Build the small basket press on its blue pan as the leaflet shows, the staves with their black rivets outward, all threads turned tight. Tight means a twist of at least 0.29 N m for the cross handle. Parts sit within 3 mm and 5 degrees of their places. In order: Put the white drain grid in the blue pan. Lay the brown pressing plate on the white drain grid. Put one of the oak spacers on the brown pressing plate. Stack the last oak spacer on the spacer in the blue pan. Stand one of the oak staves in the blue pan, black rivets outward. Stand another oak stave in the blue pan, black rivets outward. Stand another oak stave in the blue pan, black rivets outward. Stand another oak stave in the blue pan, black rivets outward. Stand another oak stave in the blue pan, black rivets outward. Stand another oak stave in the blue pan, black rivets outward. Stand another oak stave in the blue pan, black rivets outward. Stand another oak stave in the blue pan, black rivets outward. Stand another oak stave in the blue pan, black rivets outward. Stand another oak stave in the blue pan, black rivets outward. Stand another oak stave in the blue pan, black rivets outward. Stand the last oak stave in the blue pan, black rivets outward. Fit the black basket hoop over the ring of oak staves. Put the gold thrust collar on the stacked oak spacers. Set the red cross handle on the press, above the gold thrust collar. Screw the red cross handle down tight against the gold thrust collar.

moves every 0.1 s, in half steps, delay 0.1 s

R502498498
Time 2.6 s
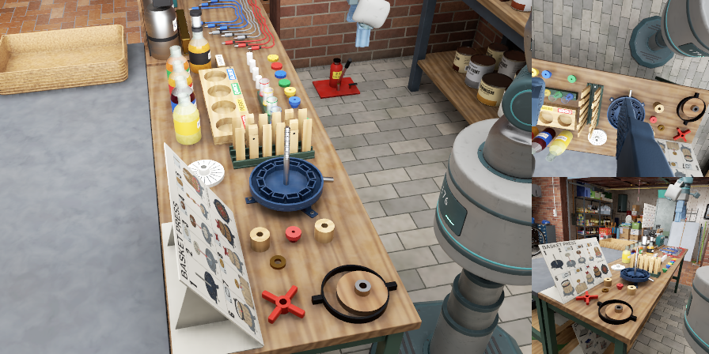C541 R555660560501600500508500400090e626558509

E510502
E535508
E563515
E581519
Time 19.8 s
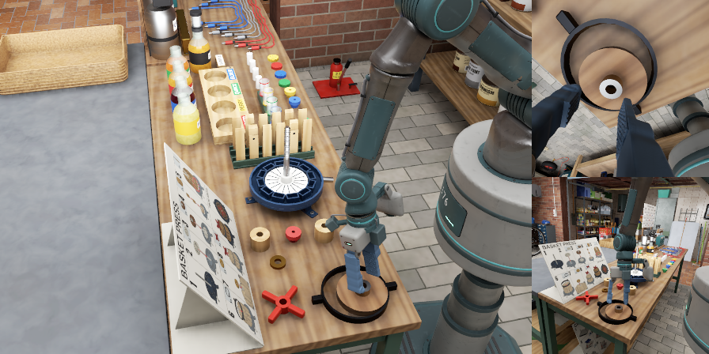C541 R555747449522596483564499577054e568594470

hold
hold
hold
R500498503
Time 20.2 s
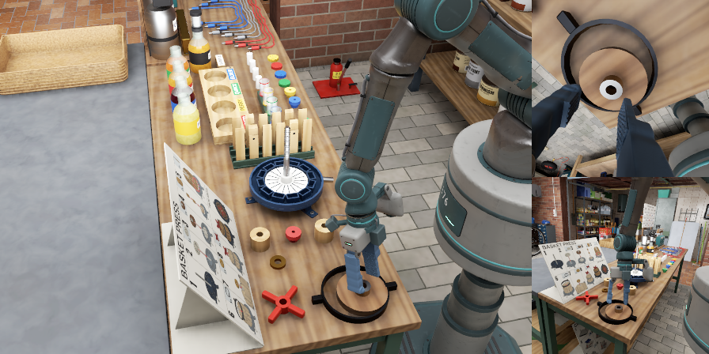C541 R555746449522596482564499577054e568594470

hold
hold
R503502503
R502518506
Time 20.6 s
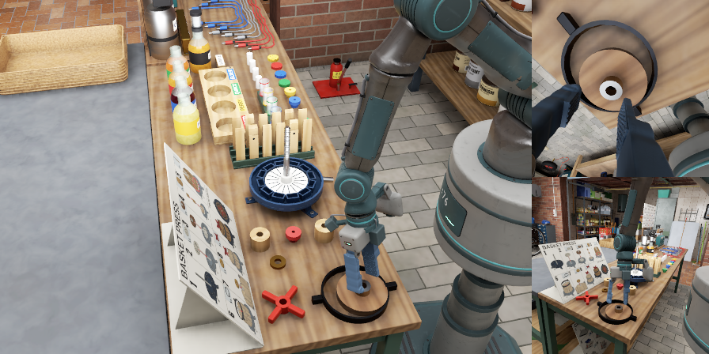C541 R555747449522596482564500577054e567594470

R502534506
R500538503
R500530500498500501467
R502516499
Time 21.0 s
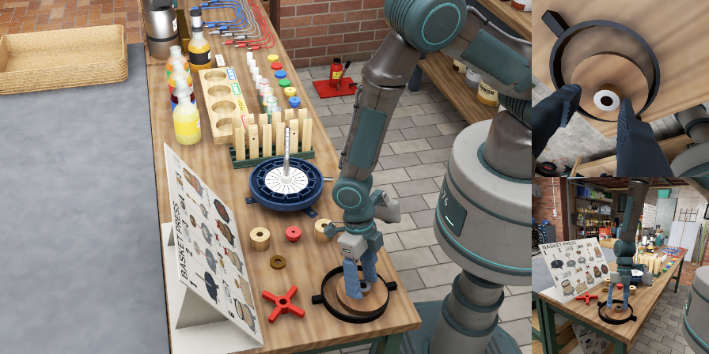C541 R555753450522596482564499577054e564599469

hold
hold
hold
R501498502500500500500
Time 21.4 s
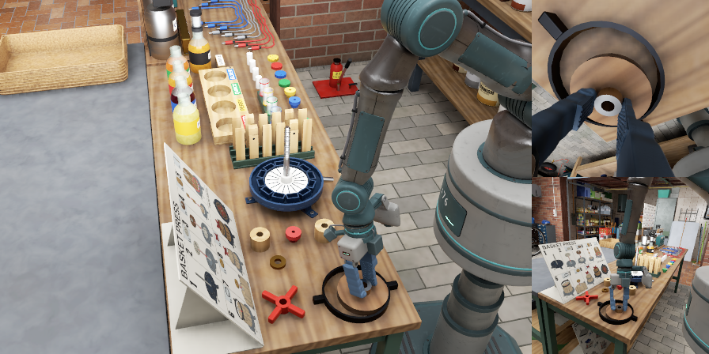C541 R555755449522596482564500577035e563601469

R501492502
R501466502
R499434506
R492408519500504500500
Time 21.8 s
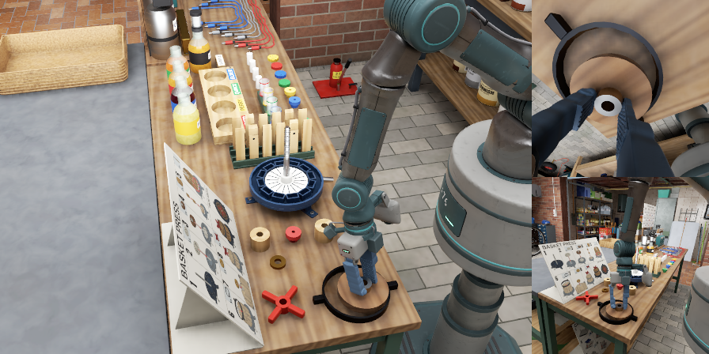C541 R554751449522596482564500577035e564599469

R485396535500510500500
R472398557500520500500
R462404575500526500500
R457410585499532499500
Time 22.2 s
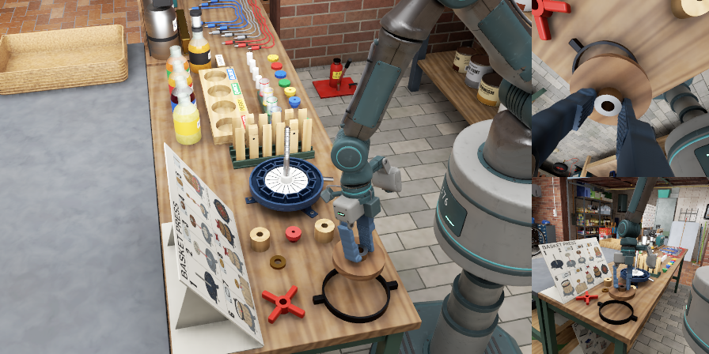C541 R550731458520596480571500570035e575584479

R456414590500536500500
R457420594500544500500
R456422597500550500500
R456424599500554500500
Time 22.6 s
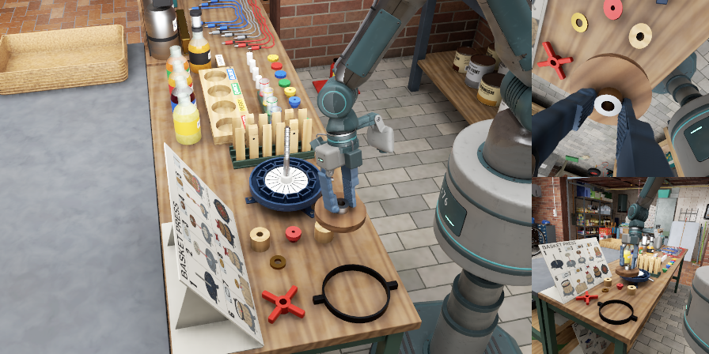C541 R541714477513596475588500547035e585574493

R455428601502558501500
R451434603502562501500
R446442606500566500500
R439452609500568500500
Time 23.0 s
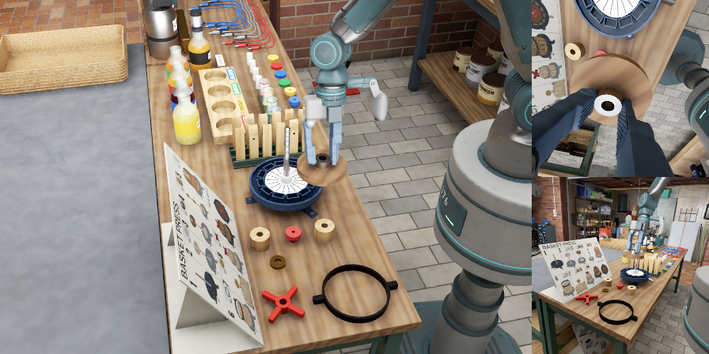C541 R531700498502596472600500506035e594569504

R437464609500568500500
R434474608502568500500
R436486602502566501500
R448498577501556502500
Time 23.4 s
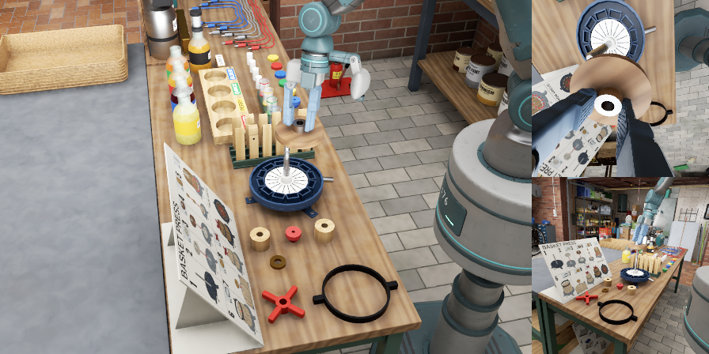C541 R518693520489596474591499458035e594569513

R467508549501544502500
R484508523501526502500
hold
hold
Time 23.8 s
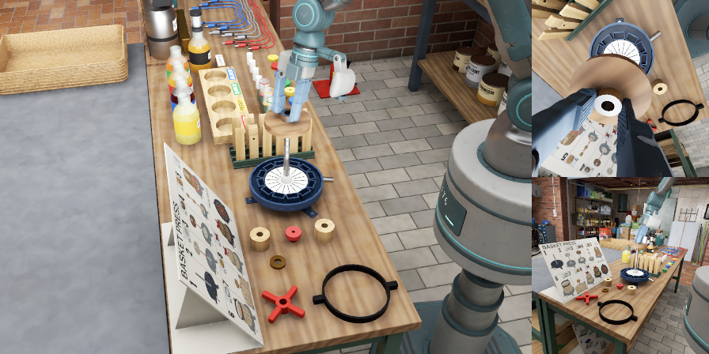C541 R512695530482596478577499436034e591572517

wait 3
R503496495
hold
R502496496501500502500
hold
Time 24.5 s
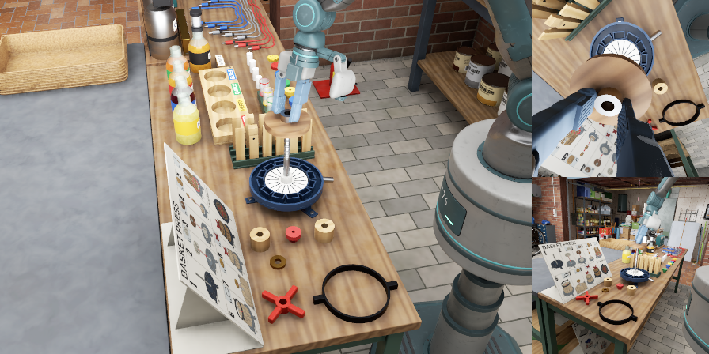C541 R512695529482596478577500436035e591572517

hold
R503508497
R505520496500500497500
R503526497
